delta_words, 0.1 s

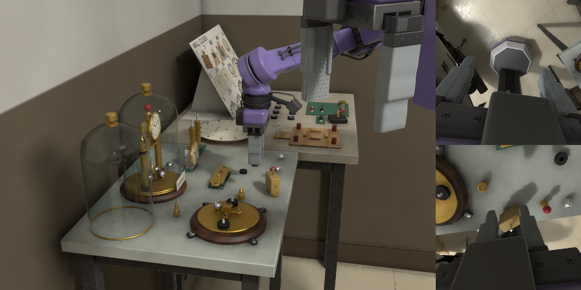R 82 457 1066, 0 100 -1, 22 1 98, 33. L 121 137 446, 0 100 0, -44 0 90, 94. Base. Camera 551, -1 37 93, 100 2 0

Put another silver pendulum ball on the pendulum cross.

R right 40 down 5 away 65 tipaway 1 L right 0 tipaway 0 B500500500
